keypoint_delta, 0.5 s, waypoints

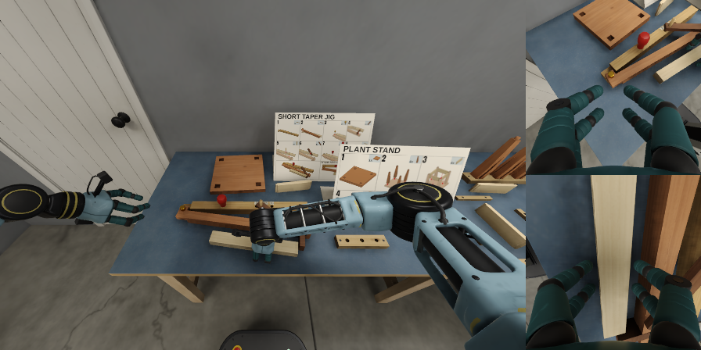R 4 594 261, 1 97 24, 13 -24 96, 54, tips 19 -35 131, 19 35 131, -19 35 131, -19 -34 131. L -367 443 306, 42 77 49, 76 0 -65, 26, tips 19 21 131, 19 -21 131, -19 -21 131, -19 21 131. Base. Head 0 45. Camera 617, 0 71 70, 100 0 0

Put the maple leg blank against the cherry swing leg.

R472504475512498551513462548t500499500i500500500m500501500r500491501 L500500500497500503504500497t500500500m500500500r500500500 B500500500 E499500
